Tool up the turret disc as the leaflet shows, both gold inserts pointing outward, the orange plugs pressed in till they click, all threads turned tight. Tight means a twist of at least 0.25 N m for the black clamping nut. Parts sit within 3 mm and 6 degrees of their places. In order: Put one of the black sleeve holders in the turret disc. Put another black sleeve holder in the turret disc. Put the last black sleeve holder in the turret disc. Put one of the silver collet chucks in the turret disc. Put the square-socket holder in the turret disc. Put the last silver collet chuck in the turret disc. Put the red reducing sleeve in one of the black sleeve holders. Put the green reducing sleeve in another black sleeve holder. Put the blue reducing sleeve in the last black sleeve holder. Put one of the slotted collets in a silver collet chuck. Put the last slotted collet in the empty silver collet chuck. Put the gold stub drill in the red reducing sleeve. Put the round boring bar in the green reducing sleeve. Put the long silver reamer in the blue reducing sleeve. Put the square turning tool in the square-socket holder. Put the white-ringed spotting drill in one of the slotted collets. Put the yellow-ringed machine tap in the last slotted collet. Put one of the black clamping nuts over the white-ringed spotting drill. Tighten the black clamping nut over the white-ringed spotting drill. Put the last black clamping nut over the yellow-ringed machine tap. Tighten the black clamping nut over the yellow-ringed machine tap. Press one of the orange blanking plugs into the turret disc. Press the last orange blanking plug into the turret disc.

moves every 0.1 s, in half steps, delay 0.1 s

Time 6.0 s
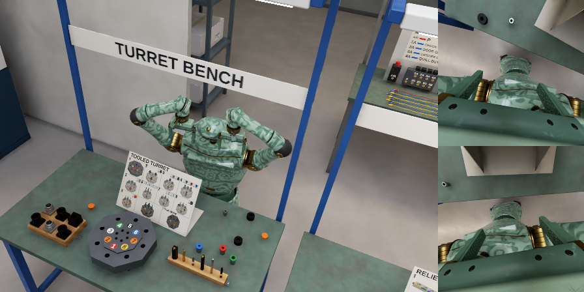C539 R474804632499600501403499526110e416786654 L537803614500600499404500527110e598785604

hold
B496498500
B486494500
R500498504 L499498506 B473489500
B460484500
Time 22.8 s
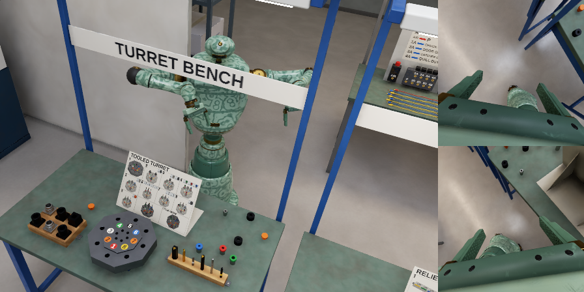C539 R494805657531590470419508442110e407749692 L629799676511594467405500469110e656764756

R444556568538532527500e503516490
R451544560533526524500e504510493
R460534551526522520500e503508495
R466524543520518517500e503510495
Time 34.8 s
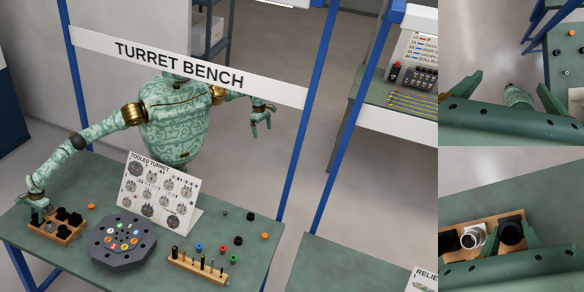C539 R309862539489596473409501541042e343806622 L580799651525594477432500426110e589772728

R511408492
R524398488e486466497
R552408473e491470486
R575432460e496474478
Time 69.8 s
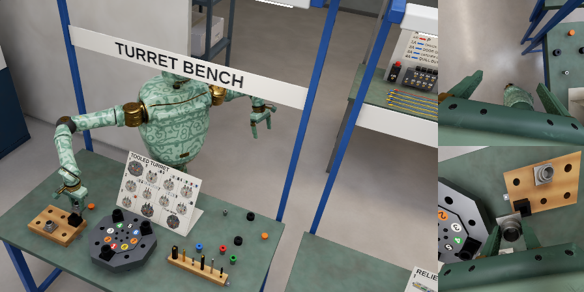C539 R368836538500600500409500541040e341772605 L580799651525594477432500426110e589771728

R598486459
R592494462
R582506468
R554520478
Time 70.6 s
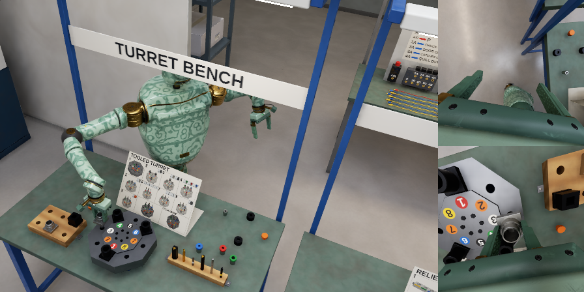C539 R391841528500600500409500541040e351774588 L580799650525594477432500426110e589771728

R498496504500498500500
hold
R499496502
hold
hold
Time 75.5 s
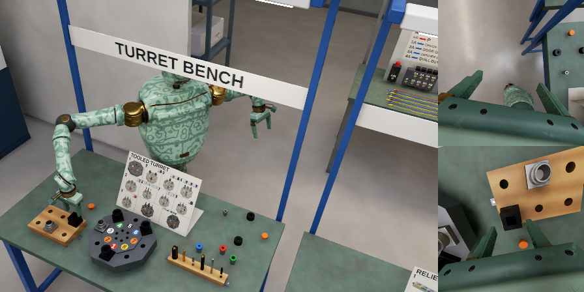C539 R354853544501600499408501540060e338771610 L581799651525594477432500426110e589771728

hold
hold
R501516498
R501534498502502501500
R501542498
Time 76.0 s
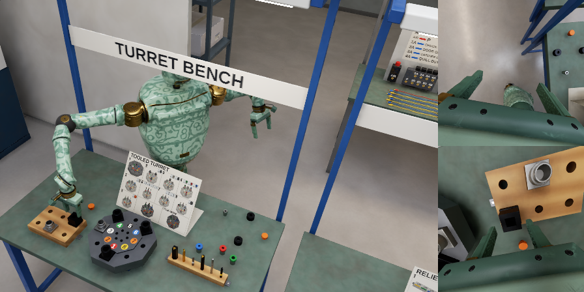C539 R354855544500600499408500540060e339771608 L581799651525594477432500426110e589771728

R500542500
R500536500
R499528502
R500516500
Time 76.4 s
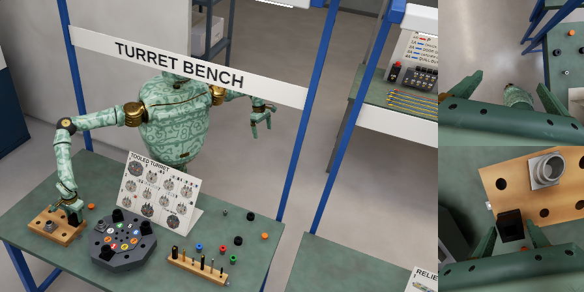C539 R354864543500600500409500541060e341773605 L581799651525594477432500426110e589771728

hold
hold
hold
R500498500500500500460
R500498500500500500460
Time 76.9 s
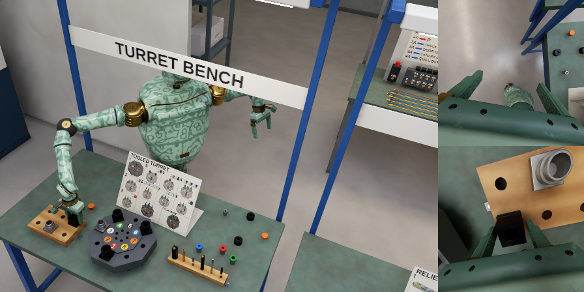C539 R354865543500600500409500541060e341773605 L581799651525594477432500426110e589771728

R500500500500500500460
R500500500500500500490
R500500500500500500490
R500500500500500500490
hold
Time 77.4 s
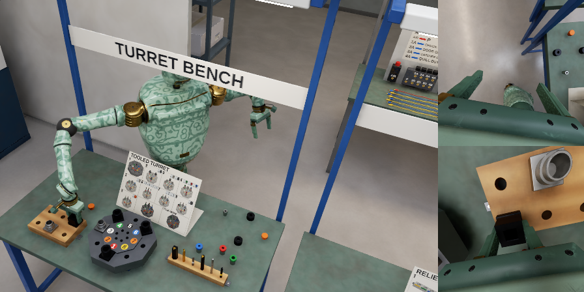C539 R354865543500600500409500541044e341773605 L581799651525594477432500426110e589771728

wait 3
R500470500
R503438499
R514412503
R531398505e488494528
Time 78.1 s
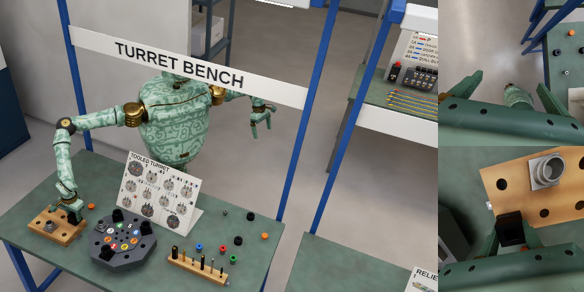C539 R354858543500600500409500541044e339771608 L580799650525594477432500426110e589771728

R559402508
R577414508
R586422508
R588422505
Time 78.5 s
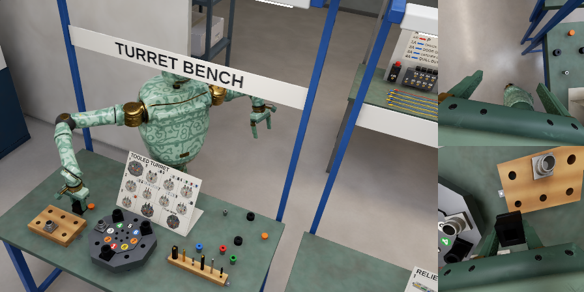C539 R367840545500600500409500541044e338769610 L580799651525594477432500426110e589771728

R594432501
R600446498
R609466494
R613480491
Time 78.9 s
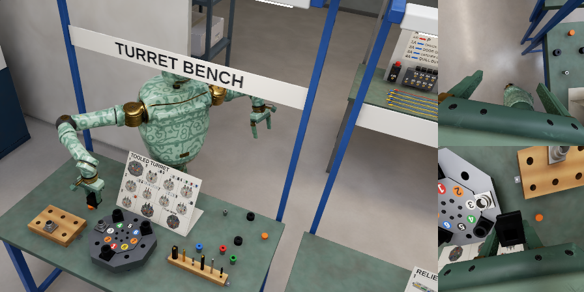C539 R386828545500600500409499541044e343770601 L580799651525594477432500426110e589771728

R616492490
R614498489498500499500
R614504489
R607510490e565514432
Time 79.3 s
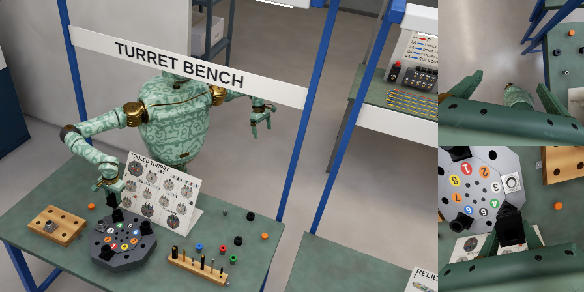C539 R410827543500600500409499541044e354774586 L581799650525594477432500426110e589771728

R592528492e561512444
R569542493
R537550499
R511544501
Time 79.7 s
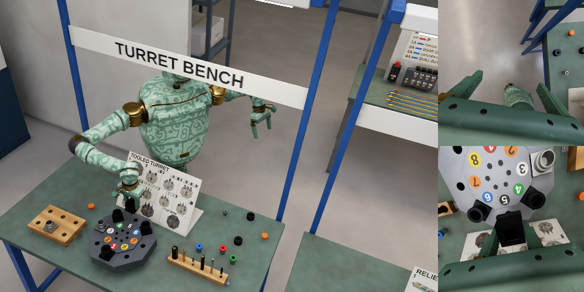C539 R427835541500600500409499541044e364778576 L581799650525594477432500426110e589771728

R497526501
hold
hold
hold
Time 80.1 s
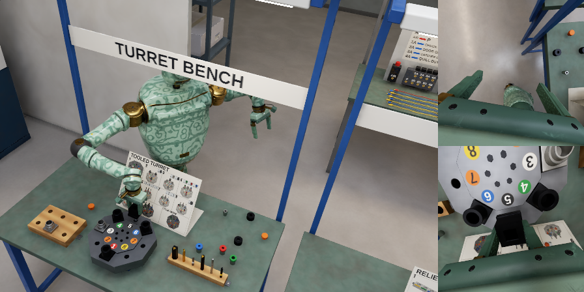C539 R427841541500600500409500541044e364779577 L581799650525594477432500426110e589771728

R497500505
R495506506501498498500
R495508504
R499508502
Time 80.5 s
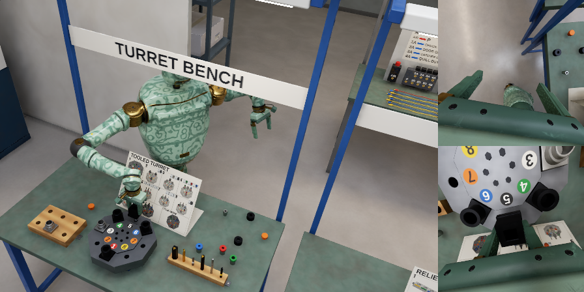C539 R427842542501600501408500540044e363779577 L581799650525594477432500426110e589771728

R501512503
R499516502
R499520502
R499524502
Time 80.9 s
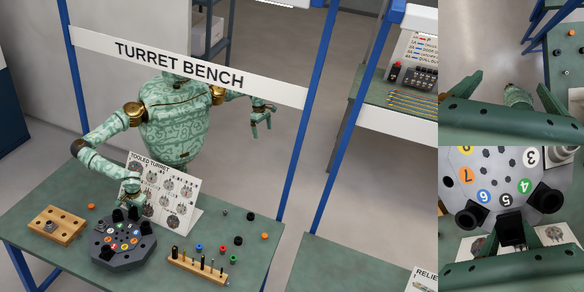C539 R427847542501600501408500540044e364781577 L581799650525594477432500426110e589771728

R499524502
R499520502
R499512502500500500500
R499504502
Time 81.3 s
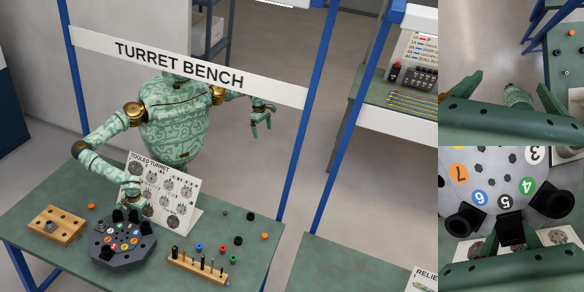C539 R427852542501600501408500540044e364783577 L581799650525594477432500426110e589771728

R499498502
hold
hold
R500494500
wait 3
R499498502500500500514
hold
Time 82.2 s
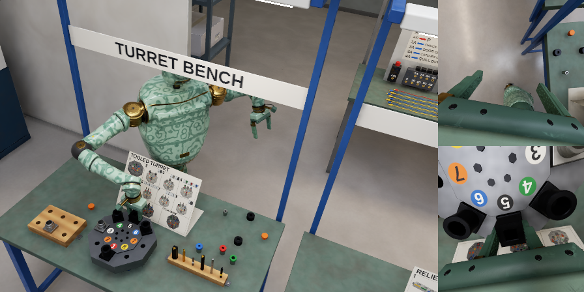C539 R427852542501600501408501540044e364783577 L581799650525594477432500426110e589771728

hold
hold
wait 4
R500502500
hold
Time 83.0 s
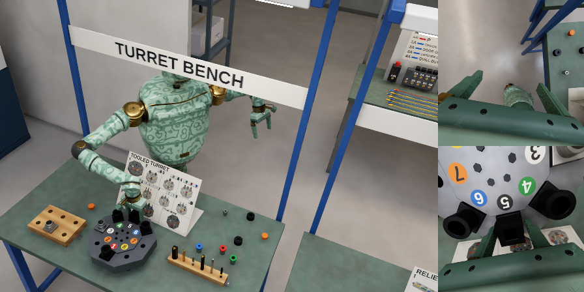C539 R427852542501600501408501540058e364783577 L581799651525594477432500426110e589771728

hold
hold
R499472502
R495446502
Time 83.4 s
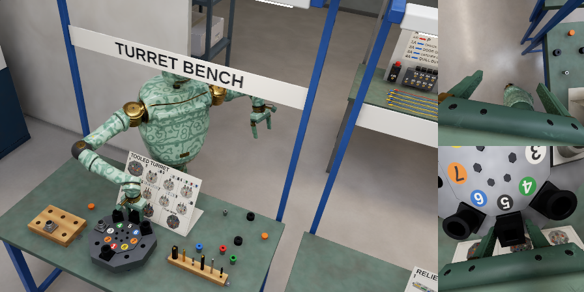C539 R427851542501600501408500540058e364782577 L581799650525594477432500426110e589771728

R470436498498504499500
R439446496500508500500
R411468494500512500500
R396490491500512500500
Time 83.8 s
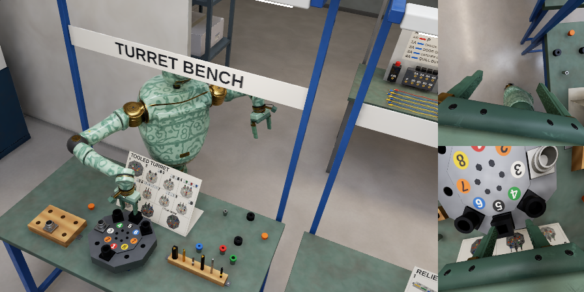C539 R416840541501600500410501544058e356777583 L581799651525594477432500426110e589771728

R389504492502512501500
R391508493501512503500
R389508492499512502500
R387508491499512502500
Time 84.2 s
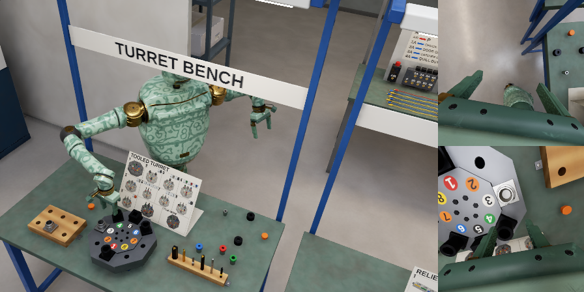C539 R393841539501600500415501552058e347773594 L581799651525594477432500426110e589771728

R387508491500512500500
R392508491500512500500
R390508490499512502500
R389510492499512502500
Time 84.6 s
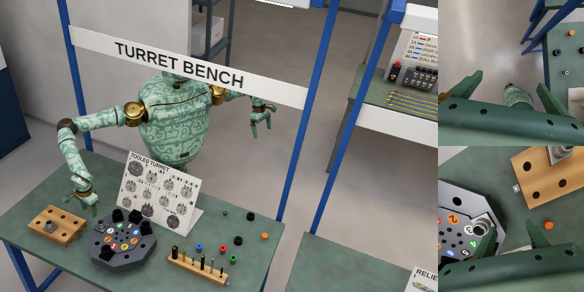C539 R370843537501600500419501559058e342769602 L581799651525594477432500426110e589771728

R389510492499512502500e489496521
R391508493499512502500e493502514
R391508493499512502500e496502507
R394512492499512502500e500506496
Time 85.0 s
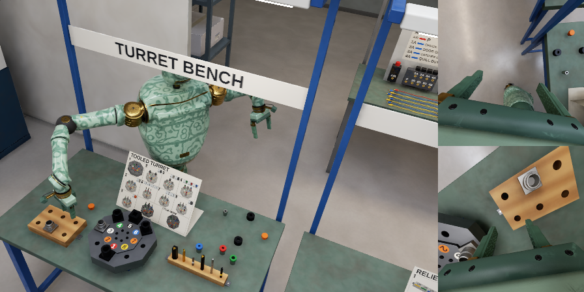C539 R347846536501600500425501566058e341769605 L581799651525594477432500426110e589771728

R401518491499512502500
R414526492500510500500
R439534496501508503500
R468536497
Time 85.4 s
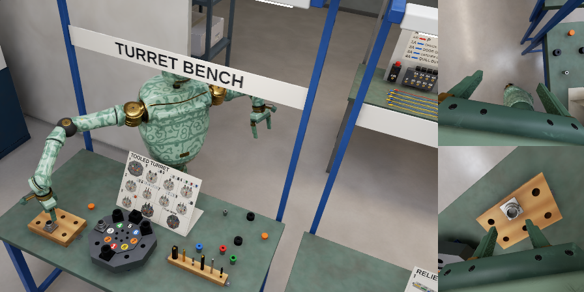C539 R329851534501600500430501572058e342771601 L580799651525594477432500427110e589770728

R489524499499502502500
R497510501
hold
hold
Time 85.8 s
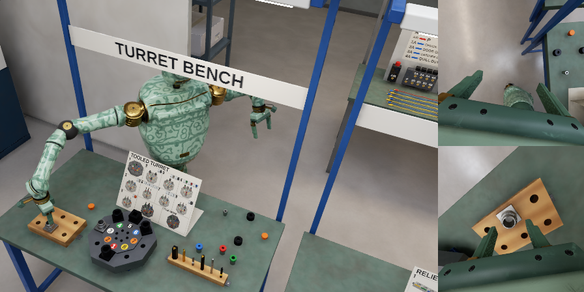C539 R328854534500600500431500572058e343772600 L581799651525594477432500426110e589770728

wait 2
R503498499
hold
R503500499
hold
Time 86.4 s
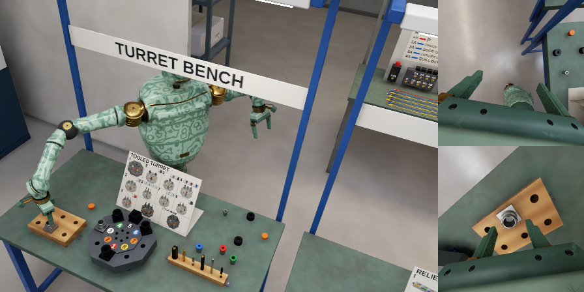C539 R328854534500600500431500572058e343772600 L581799651525594477432500426110e589770728

R500500500
hold
R499508497500502500497
R500522496
R501536494500502500500
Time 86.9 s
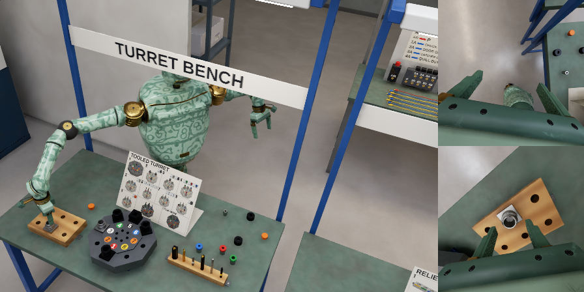C539 R328856533500600500431500573055e344773598 L581799651525594477432500426110e589770728

R499540497500502500500
R498538499
R498532499
R500522500
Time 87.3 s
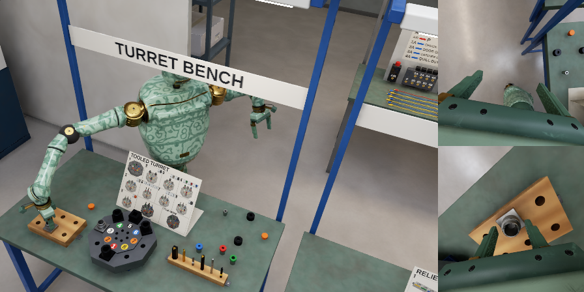C539 R328864533500600500432500574055e347776594 L581799651525594477432500426110e589770728

hold
hold
hold
hold
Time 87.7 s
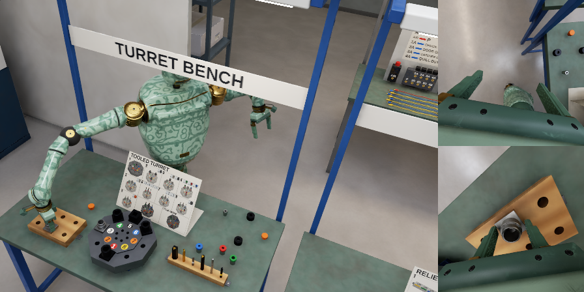C539 R328866533500600500432500574055e347776594 L581799651525594477432500426110e589770728

R500500500500500500460
R500500500500500500460
R500498500500500500460
R500498500500500500490
R500498500500500500490
R500498500500500500490
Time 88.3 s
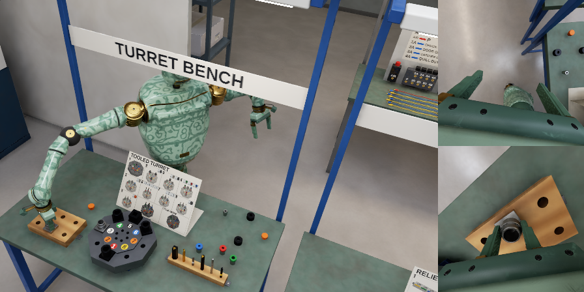C539 R328866532500600500432500574040e347777594 L581799651525594477432500426110e589770728

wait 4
R500470500
R502440501
R507412499500492500500
R516396495500482500500
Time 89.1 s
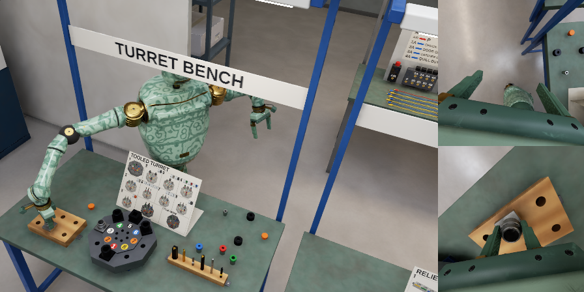C539 R328858532500600500432500573040e344773598 L580799650525594477432500426110e589770728

R531396489501476498500
R540412484501474498500
R538434484500478500500
R531448489500482500500
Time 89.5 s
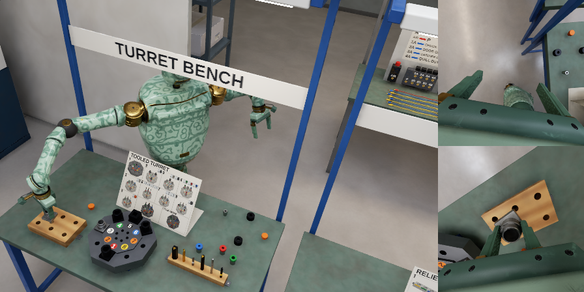C539 R334839530500600500420500560040e343770601 L580799650525594477432500426110e589770728

R518470496500490500500
R507486499
hold
hold
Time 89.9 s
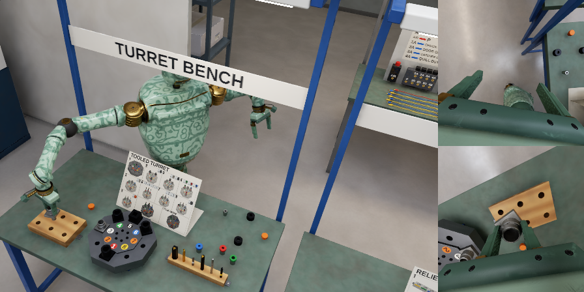C539 R337835529500600501417500555040e343770601 L580799650525594477432500426110e589770728

B501501500
B504503500
B509507500
B514510500
B518513500
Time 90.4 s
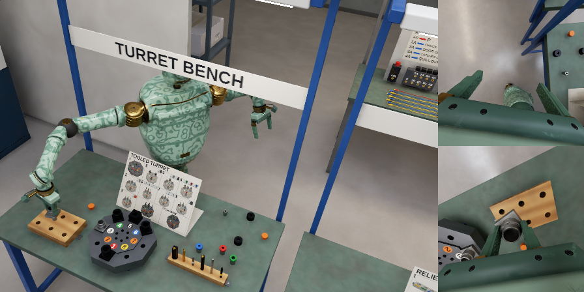C539 R340835528500600500417500555040e347770599 L583799649526594477432500426110e593770726

B522517500
B526520500
B529522500
B532524500
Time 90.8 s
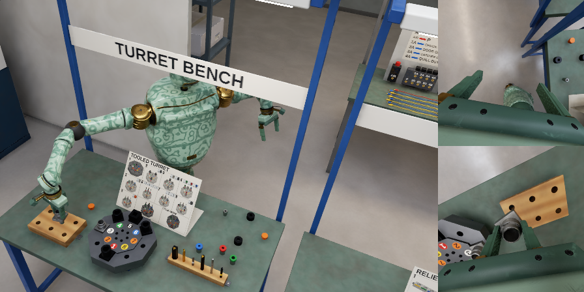C539 R351835523500600500417500555040e358770594 L594799645525594477432500426110e605770721

B534526500
B535526500
B536527500
B535527500
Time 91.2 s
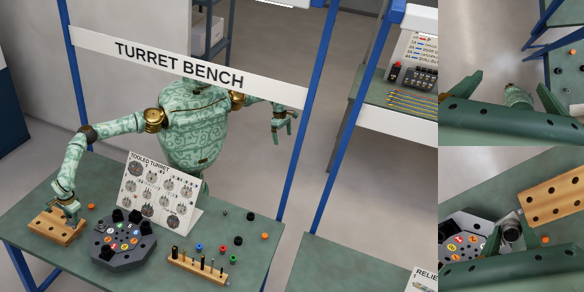C539 R367835516500600500417500555040e375770587 L611799638525594477432500426110e621770714

B534526500
B533524501
B530522501
B527521500
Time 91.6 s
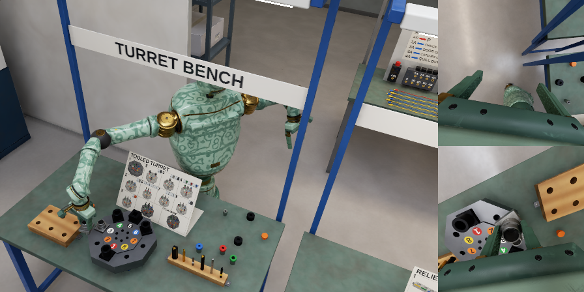C539 R384835509500600500417499555040e391770580 L627799631525594477432500426110e637770708

B524519499
B520515500
B516512500
B512509500
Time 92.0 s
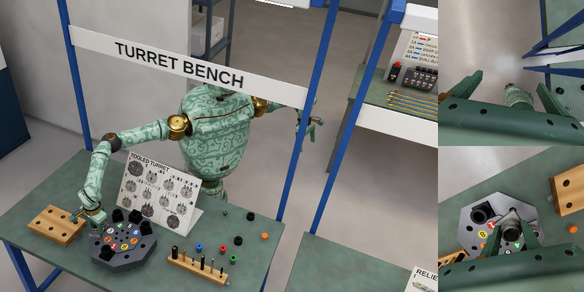C539 R395835505500600500417499555040e401770576 L638799626525594477432500426110e647770704

B507505500
hold
hold
hold
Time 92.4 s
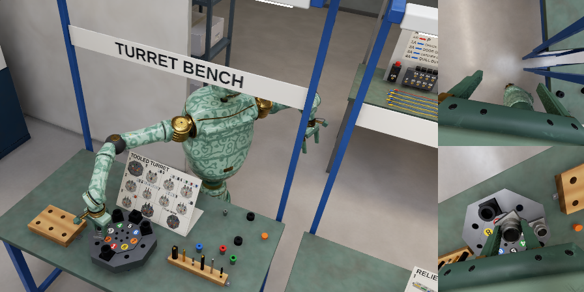C539 R398835503500600501417499555040e403770575 L641799625525594477432500426110e649770703

hold
hold
R519474494500488500500
R538458484500476500500
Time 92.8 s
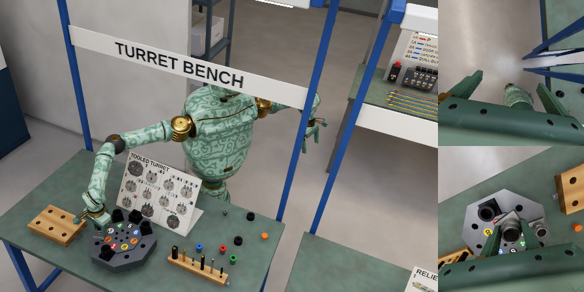C539 R398834503500600501416499555040e403770575 L641799625525594477432500426110e649770703

R563460470500468500500
R580474463500464500500
R589490458500460500500
R586504459498460499500
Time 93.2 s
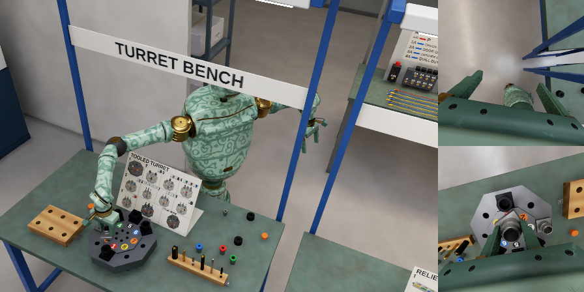C539 R411828497499600501406499533040e407772568 L641799625525594477432500426110e649770703

R574526466499462497500
R559546474500466500500
R535554484500472500500
R513546496500482500500
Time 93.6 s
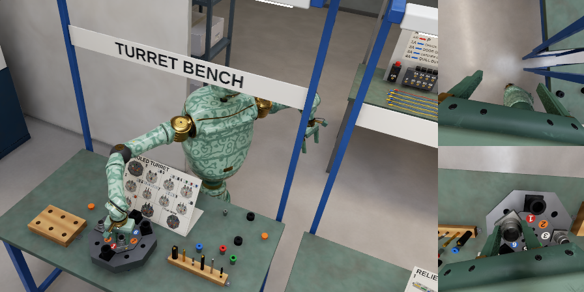C539 R426835490500600500400500507040e413775561 L641799625525594477432500426110e649770703

R501526503
hold
hold
hold
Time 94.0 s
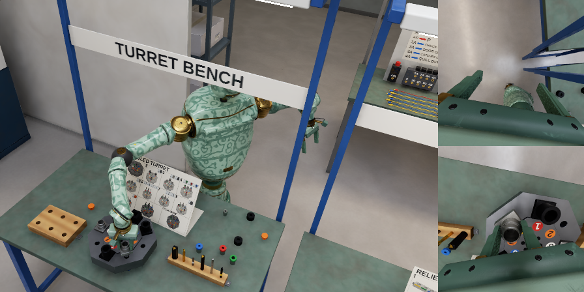C539 R426841490500600500400500502040e413776561 L641799625525594477432500426110e649770703

hold
hold
hold
R499494502
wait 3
R501504503498500499500
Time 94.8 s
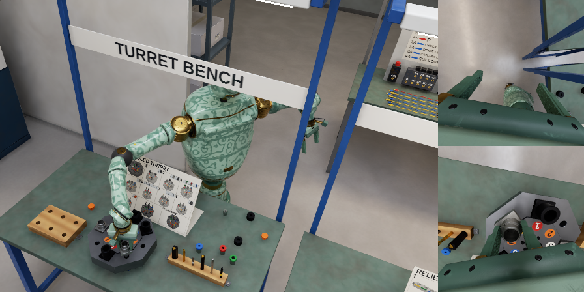C539 R426841490500600500400500502040e413776561 L641799625525594477432500426110e649770703

R500510504499502497500
R498512504499502497500
R499510502
R499514502
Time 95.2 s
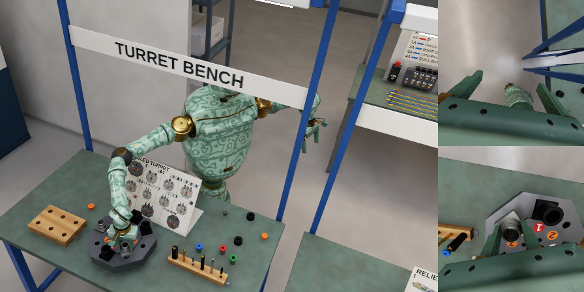C539 R426844490501600499400502503040e413776561 L641799625525594477432500426110e649770703

R501516503
R502522501
R502524501
R502524501
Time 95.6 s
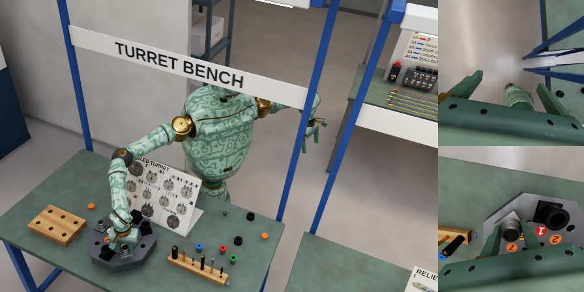C539 R426849490501600499400501503040e414778561 L641799625525594477432500426110e649770703

R502520501
R501514503
R501506503
hold
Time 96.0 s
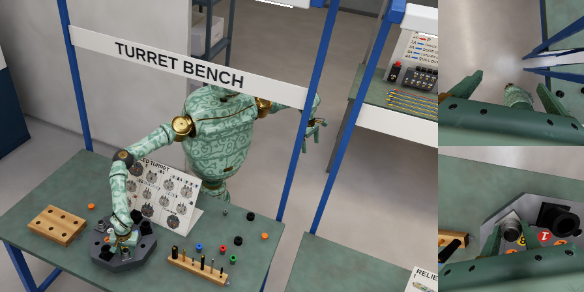C539 R426853490501600499400501503040e414779560 L641799625525594477432500426110e649770703

hold
hold
R500496500500500500500
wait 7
R499498502500500500514
hold
